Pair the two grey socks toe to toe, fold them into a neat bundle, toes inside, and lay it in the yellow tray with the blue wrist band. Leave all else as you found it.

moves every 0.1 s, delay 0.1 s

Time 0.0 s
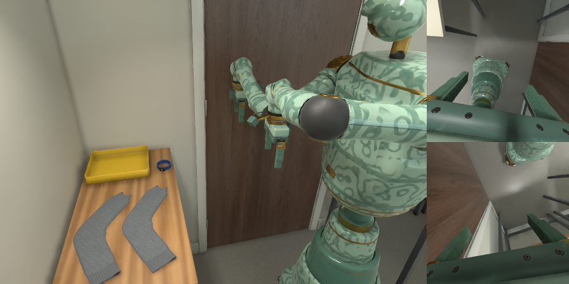C528 R524625536500600500508500400110e551598475 L546622442501600500492500600110e550555370

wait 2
B502500500
B504500501
R500500500 L500500500 B506499502
B509499502
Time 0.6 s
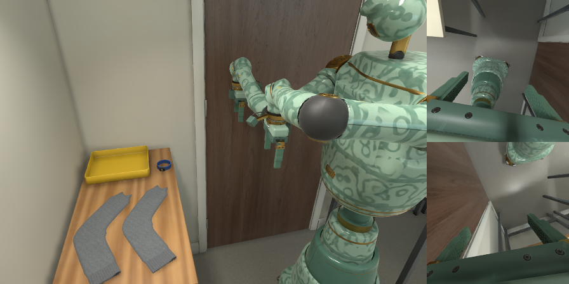C528 R523625536500600500509500400110e549598475 L545622442501600500492500600110e548555370

B511499502
B512499503
B514499504
B516499504
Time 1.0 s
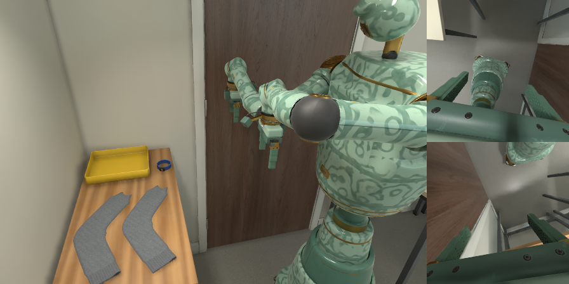C528 R518625535500600500509500400110e546598474 L540622441501600500491500600110e545555370

B518498504
B519498504
B521498505
B522498505
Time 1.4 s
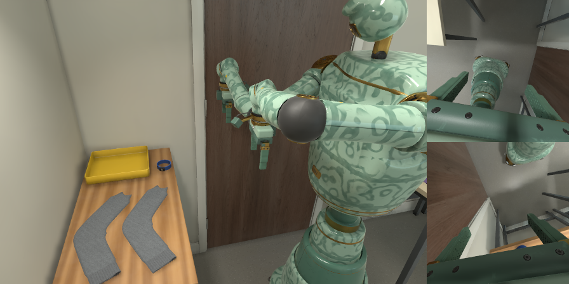C528 R509625534500600500510500401110e538598473 L532622441501600500490500600110e539555369

B524498506
B525498506
B526498506
B526498506
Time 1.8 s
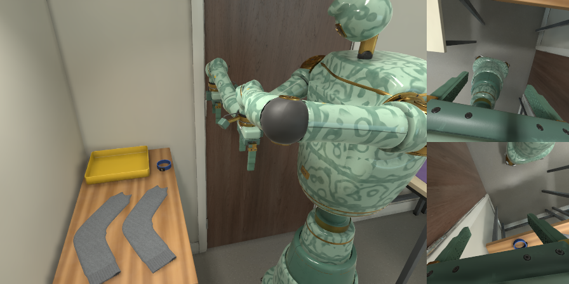C528 R497625531500600500512500401110e527598472 L522622439501600500489500599110e530555367

B528498507
B528498507
B529498507
B529498506
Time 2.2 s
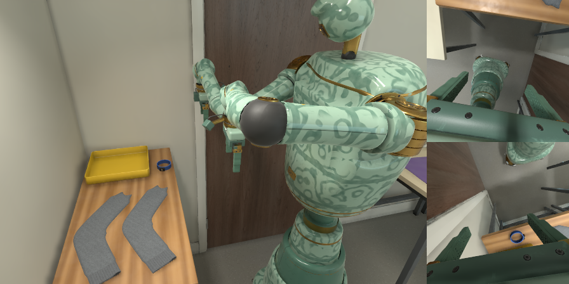C528 R483625529500600500514500401110e515598469 L511622436501600500487500599110e520555365

B529498506
B529497507
B529497507
B528498507
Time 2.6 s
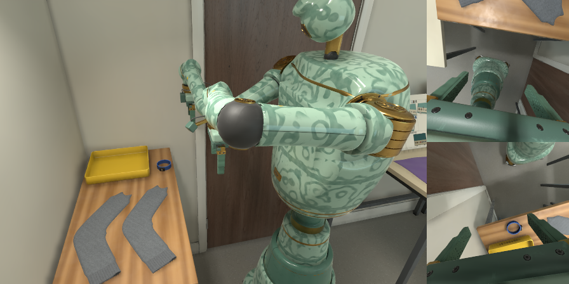C528 R469625526500600500516500401110e502598467 L498622434501600500485500599110e509555363

B528498507
B527498506
B527498506
B527498506
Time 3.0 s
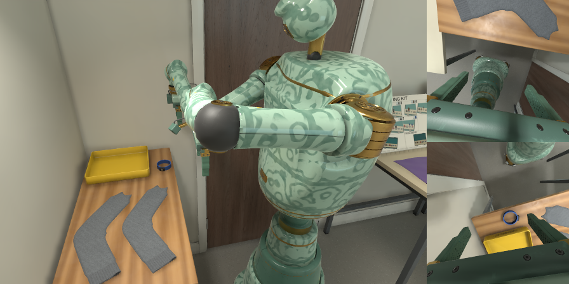C528 R454625522500600500518500402110e487598464 L485622431501600500482500598110e496555360

B525498506
B523498506
B522498505
L501499500 B520498505
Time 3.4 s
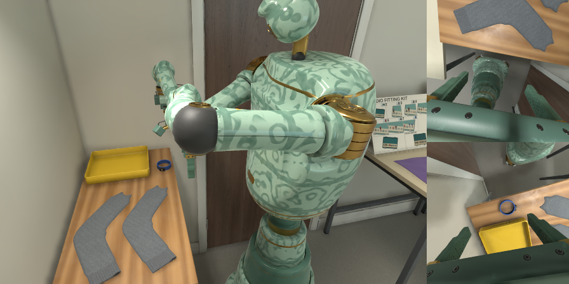C528 R444625519500600500520500402110e478598462 L476622429501600500481500598110e489555358

B519498505
B518499504
B516499503
B514499503
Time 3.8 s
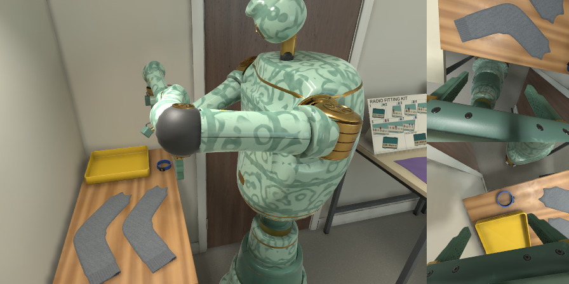C528 R435625517500600500521500402110e470598460 L468622427501600500480500598110e482555356

B512499503
B510499502
B508499502
B506499502
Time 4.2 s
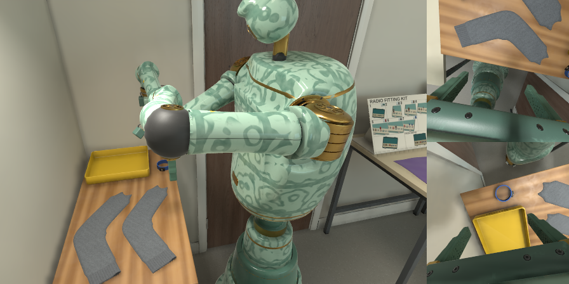C528 R429625515500600500522500402110e465598458 L464622425501600500479500598110e477555355

B504500501
hold
hold
hold
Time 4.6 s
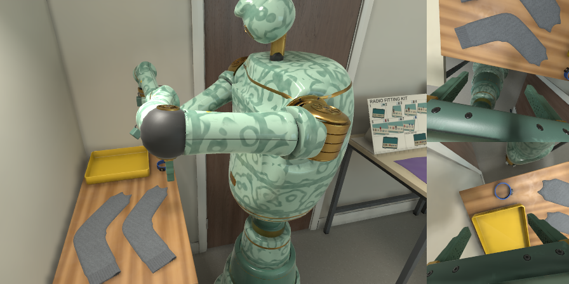C528 R428625515500600500522500402110e463598458 L462622425501600500479500598110e476555354

hold
hold
hold
R497502497504496501460 L497504494500499500460
R493506493508490502460 L492510487500497500460
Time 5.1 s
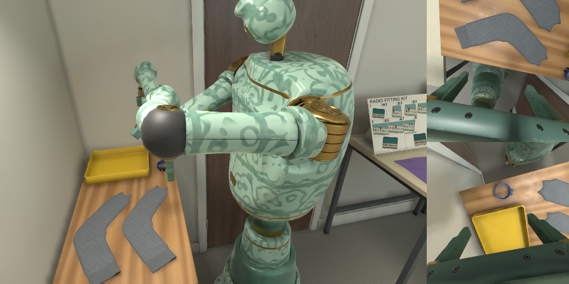C528 R428625515500600500522500403110e463598458 L462622425501600500479500598110e476555354

R487511487514482503460 L485518477500495500460
R482515482519476505460 L479523469500493500460
R479517477519472508468 L477527465500492500462
R479518475517470510500 L477528464500493501500
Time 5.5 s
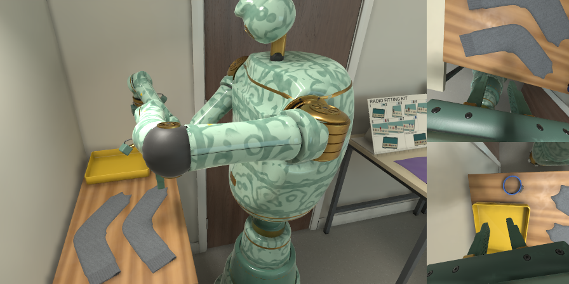C528 R422630509492597522548523415030e473612458 L455630414501600500471500596030e477560348

R480518473514468511500 L476528464500493501500
R481519471511466511500 L476528464499492501500
R482519469508465510500e530527533 L476528464499492501500
R483518466506464509500 L475528464500492501500
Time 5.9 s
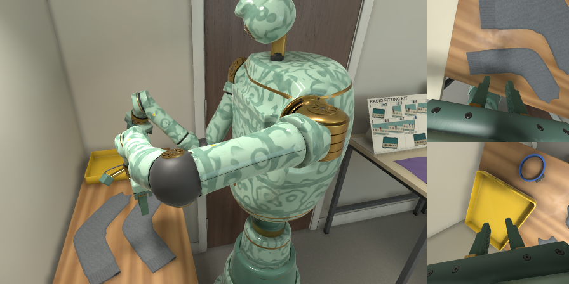C528 R413638497465589531575546452030e489632472 L444643399501600500460500592031e481569340

R485517465503464508500 L475528463500492501500
R488517464501464505500 L476527464500492501500
R491517465499464502500 L476526465500492501500
R493518465499463499500 L477525467500493501500
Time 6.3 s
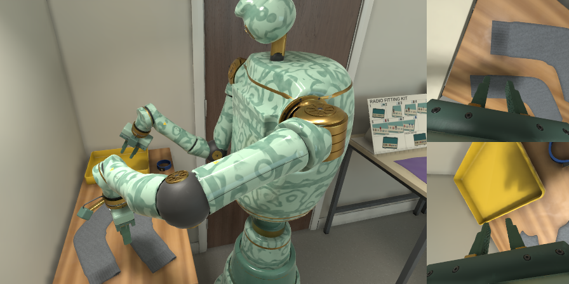C528 R407646482447584511584554497030e498638479 L434655384501600500449500586031e484577336

R496517466500463495500e493500518 L482520474499495501500
R499516467501464492500e484497520 L488513483499496501500
R502515469503465489500e477493517 L494506492
R505515472505467487500e475489505
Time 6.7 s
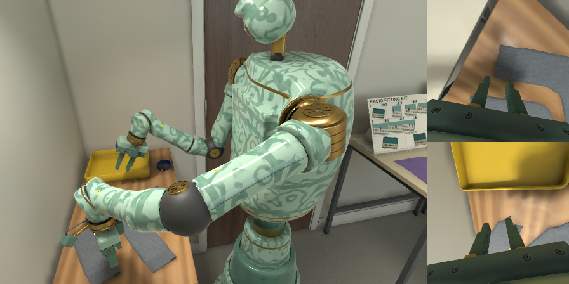C528 R406654468456589485579546541030e496638486 L427663374500600500443500582031e484583337

R507513474509467485500e473486496
R508512476511469485500e470483498 L500499501500500500500
R509511479514471486500
R509509483516473487500
